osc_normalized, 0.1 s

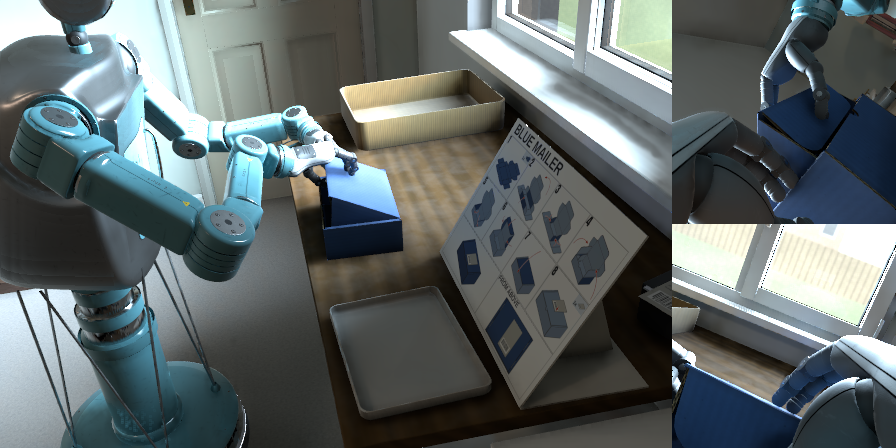R 541 27 866, 40 42 -82, 90 -2 44, 45, tips 16 17 125, 21 75 125, 5 80 125. L 551 136 819, 38 -63 -68, -16 68 -72, 26, tips 15 -26 124, 21 -69 126, 4 -67 125. Base. Camera 483 -1191 1457, 3 86 -50, 99 -10 -10

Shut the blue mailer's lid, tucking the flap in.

[-0.012, 0.000, -0.016, -0.002, 0.021, -0.005, 0.37, 0.000, 0.000, 0.000, 0.000, 0.000, 0.000, 0.000, 0.000, 0.000, 0.000, 0.000, 0.000, 0.000, 0.000, 0.000, 0.50, 0.000, 0.000, 0.000, -0.001, 0.007, -0.002, 0.000, 0.000, 0.000, 0.000, 0.000, 0.000]
